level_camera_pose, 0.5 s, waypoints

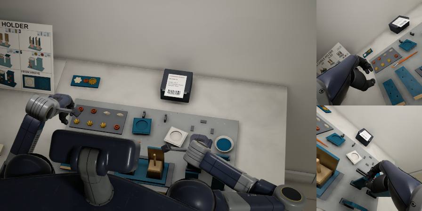R 103 1490 852, 0 100 0, 18 0 98, 0, tips 15 38 124, 23 54 125, 8 53 125, -10 41 58, -21 38 54. L -345 1395 957, 1 100 -1, -18 0 -98, 22, tips 15 -28 125, 23 -65 125, 6 -65 125, -10 -40 67, -21 -39 60. Base. Camera 1621, -1 81 58, 100 2 0
R526872463500600500518500598000t500500500i500500500m500500500r500500500l500500500 L414849489501600499482500402022t500500500i500500500m500500500r500500500l500500500 B500500500

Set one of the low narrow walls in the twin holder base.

R526867463500600500518500598000t504528487i498487494m498487492r500500499l501500500
